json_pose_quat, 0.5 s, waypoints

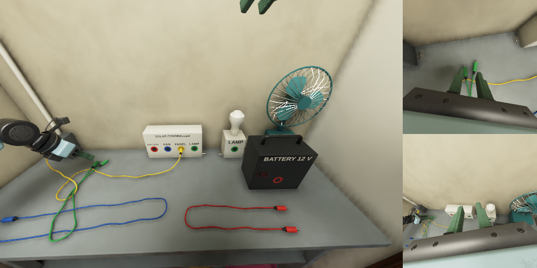R 546 -44 1356, 77 37 -52, 43 -90 0, 28. L 563 519 921, 50 -14 -85, -27 -96 0, 28. Base. Camera 216 11 1291, 83 10 -54, 12 -99 0
{"right": {"position": [0.546, -0.044, 1.356], "rotation": [0.107, -0.849, -0.192, -0.481], "gripper": 0.028}, "left": {"position": [0.563, 0.519, 0.921], "rotation": [0.036, 0.954, -0.132, 0.268], "gripper": 0.028}, "base": [0.000, 0.000, 0.000]}

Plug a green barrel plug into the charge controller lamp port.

{"left": {"position": [0.567, 0.501, 0.903], "rotation": [0.040, 0.953, -0.137, 0.268]}}
